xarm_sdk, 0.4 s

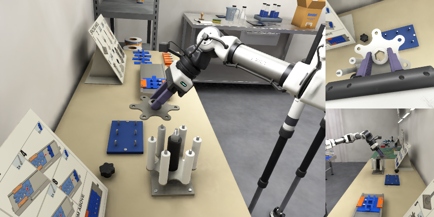R 799 -115 206, 58 -18 -80, -30 -95 0, 36. Camera 1017 438 546, -34 -78 -52, -93 36 7
arm.set_servo_cartesian([798.6, -114.9, 206.2, 179.8, -37.2, -17.3])
arm.set_gripper_position(276)

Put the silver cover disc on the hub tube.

arm.set_servo_cartesian([778.5, -19.7, 231.1, 179.8, -37.2, -15.7])
arm.set_gripper_position(0)
